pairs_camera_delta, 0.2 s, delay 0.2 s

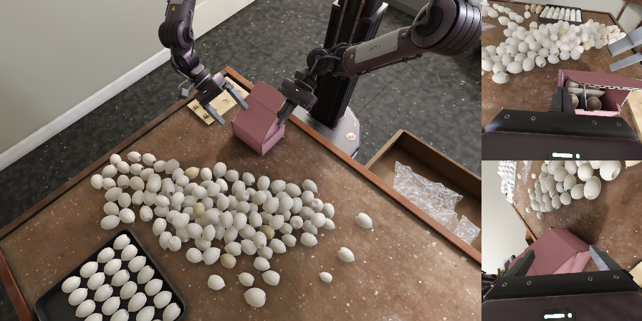R -27 -146 892, 65 70 29, -62 28 73, 110. L 121 -122 889, -53 80 26, -71 -59 38, 1. Base. Camera 1590, -7 -47 -88

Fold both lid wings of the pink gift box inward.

R: position x=+45 y=+33 z=+1 rotation rx=-0.9 ry=-1.3 rz=-0.4 | L: position x=-2 y=-2 z=-10 rotation rx=+4.3 ry=+3.1 rz=-2.0 grip=-1 | base forward=+0 left=+0 turn_left=+0.0
